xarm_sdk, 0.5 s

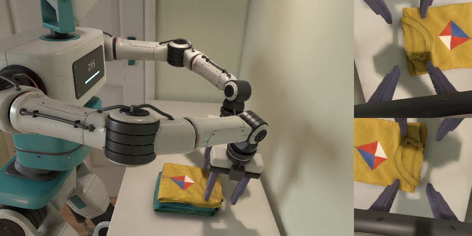R 533 -94 67, -15 16 -98, 99 10 -13, 66. L 523 30 75, -12 -11 -99, -99 -10 13, 66. Base. Camera 461 -731 630, -9 89 -45, 99 12 5
right.set_servo_cartesian([532.9, -94.0, 66.8, -172.2, -10.0, 94.5])
right.set_gripper_position(438)
left.set_servo_cartesian([522.6, 29.6, 75.0, 172.5, -5.7, -83.4])
left.set_gripper_position(437)
base.move(0.0, 0.0, 0.0)

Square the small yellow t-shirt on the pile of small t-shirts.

right.set_servo_cartesian([532.6, -93.9, 64.8, -173.1, -9.9, 94.7])
left.set_servo_cartesian([535.5, 28.5, 76.0, 173.5, -5.9, -83.5])
base.move(0.1, 0.0, 0.0)
